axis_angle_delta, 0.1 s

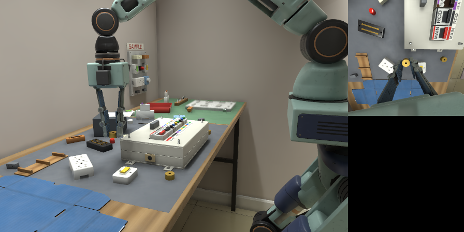R 556 212 890, 0 0 -100, -96 -27 0, 24. Base. Camera 140 797 1093, 36 -90 -23, -93 -36 -2

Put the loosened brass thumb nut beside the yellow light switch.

position: 0.2 0.7 -1.7; rotation: 0.00 0.00 -1.00 26.5; gripper: 1.2
